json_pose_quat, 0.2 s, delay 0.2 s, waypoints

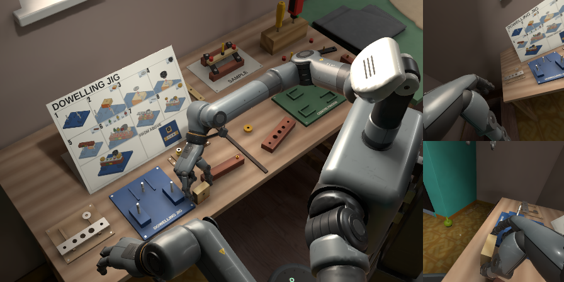R 460 53 40, -45 18 -88, 36 93 0, 40, tips 17 8 124, 27 84 125, 6 45 67, -13 42 59. L 395 436 280, 0 0 -100, -100 0 0, 96, tips 17 13 122, 29 -106 123, 6 -107 125, -18 -107 121. Base. Camera 55 770 1226, 29 -58 -76, -89 -46 1
{"right": {"position": [0.460, 0.053, 0.040], "rotation": [0.244, -0.177, -0.952, -0.047], "gripper": 0.040, "thumb": [0.017, 0.008, 0.124], "index": [0.027, 0.084, 0.125], "middle": [0.006, 0.045, 0.067], "ring": [-0.013, 0.042, 0.059]}, "left": {"position": [0.395, 0.436, 0.280], "rotation": [0.000, 0.707, -0.707, 0.000], "gripper": 0.096, "thumb": [0.017, 0.013, 0.122], "index": [0.029, -0.106, 0.123], "middle": [0.006, -0.107, 0.125], "ring": [-0.018, -0.107, 0.121]}, "base": [0.000, 0.000, 0.000]}

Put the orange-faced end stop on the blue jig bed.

{"right": {"position": [0.456, 0.053, 0.040], "rotation": [0.025, -0.182, -0.983, -0.010], "gripper": 0.043, "thumb": [0.017, 0.006, 0.123], "index": [0.027, 0.087, 0.125], "middle": [0.006, 0.044, 0.075], "ring": [-0.013, 0.040, 0.067]}}
